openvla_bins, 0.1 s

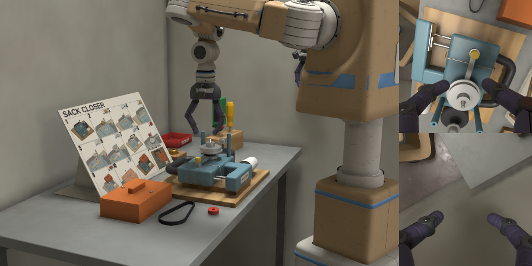R 424 -188 1951, -2 96 28, -56 -24 79, 58, tips 0 -38 146, 0 37 147. L 19 -10 1503, 0 97 22, -99 -2 13, 42, tips 0 30 146, 0 -29 146. Base. Camera 512, 0 -97 -23

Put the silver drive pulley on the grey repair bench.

128 128 128 128 128 128 118 128 128 128 128 128 128 132 126 143 128 128 128 85 128 128 128 128 128 128 128 128 128
